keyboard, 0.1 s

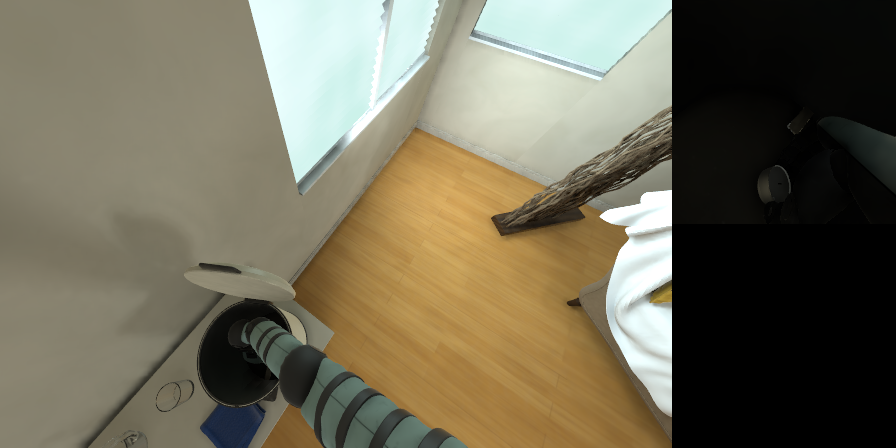R -264 966 -26, -3 93 37, 2 38 -93, 32, tips 15 23 124, 23 71 126, 5 68 126, -12 62 122, -31 63 109. Base. Camera 1839, 0 90 44, 100 0 0

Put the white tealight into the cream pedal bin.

> ring 0 2 0 little 0 2 0
